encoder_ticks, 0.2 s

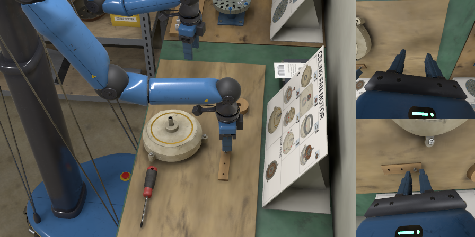R joints -8 18 70 0 -88 1, 537 -151 64, 0 0 -100, -13 99 0, 23. L joints -10 -5 115 1 -110 -1, 391 160 159, 0 -1 -100, 19 98 -1, 51. Torso joints 828. Base. Camera 640 -1313 1436, -14 67 -73, 99 15 -6
1956,2248,2848,2048,1046,2057,23,1936,1988,3362,2054,794,2036,51,828,0,0,2048

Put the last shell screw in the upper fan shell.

1960,2258,2816,2049,1068,2049,23,1935,1987,3363,2053,794,2036,51,828,0,0,2048
